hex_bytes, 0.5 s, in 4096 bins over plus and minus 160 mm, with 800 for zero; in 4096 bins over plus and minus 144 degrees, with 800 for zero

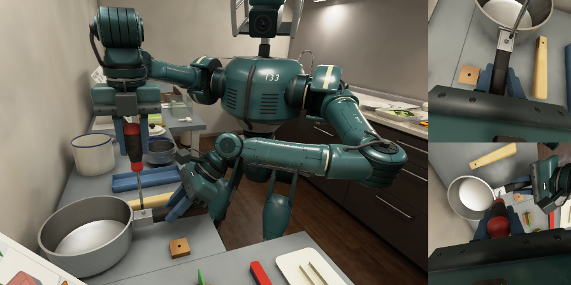R -149 198 414, 0 100 1, 97 0 24, 29. L -91 372 433, -64 74 -22, -33 -1 94, 27. Base. Camera 1280, 1 40 92, 100 -3 0

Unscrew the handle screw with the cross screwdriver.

8237E07FF7FE7FFB6AFD2800800800800800800FFF800800800
